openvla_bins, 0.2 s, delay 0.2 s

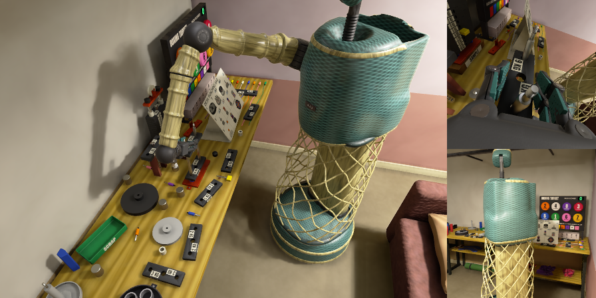R -170 -28 1432, 30 -20 93, 95 17 -27, 55. Base. Camera 1194, -7 -72 -69

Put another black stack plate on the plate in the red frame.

129 142 141 128 128 128 104 128 128 128
